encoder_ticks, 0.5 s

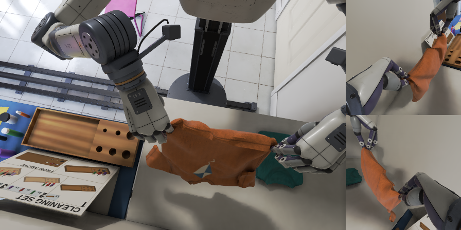R joints 56 40 -40 125 59 -82 38, 497 -84 449, 7 23 -97, 85 49 18, 0, tips 14 40 125, 22 51 126, 3 51 126, -13 47 122, -28 49 109. L joints 45 49 -24 124 69 -81 24, 498 169 450, 7 -24 -97, -85 49 -18, 0, tips 15 -38 125, 22 -52 126, 6 -52 126, -13 -47 121, -28 -49 109. Torso joints 850. Base. Camera 600 -39 893, -29 -8 -95, -19 98 -2
2689,2506,1588,3466,2724,1116,2476,0,14,40,125,22,51,126,3,51,126,-13,47,122,-28,49,109,2565,2605,1770,3457,2830,1129,2325,0,15,-38,125,22,-52,126,6,-52,126,-13,-47,121,-28,-49,109,850,0,0,2048

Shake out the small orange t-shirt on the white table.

2624,2500,1561,3401,2670,1203,2415,0,20,78,104,19,28,115,5,41,120,-13,48,122,-27,49,109,2506,2583,1739,3392,2778,1206,2258,0,20,-79,104,18,-29,115,5,-40,120,-13,-47,121,-28,-49,109,850,0,0,2048
